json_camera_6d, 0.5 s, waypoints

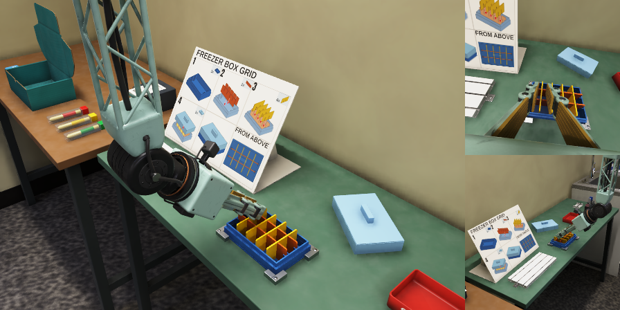R 42 117 949, 57 31 76, 64 41 -65, 21. Base. Camera 688, 0 -84 -54
{"arm": {"position": [0.042, 0.117, 0.949], "rotation": [0.517, -0.855, -0.036, 0.638, 0.412, -0.651], "gripper": 0.021}, "base": [0.000, 0.000, 0.000]}

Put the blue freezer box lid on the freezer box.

{"arm": {"position": [0.124, 0.080, 0.932], "rotation": [0.596, -0.792, -0.134, 0.467, 0.478, -0.744], "gripper": 0.044}, "base": [0.000, 0.000, 0.000]}
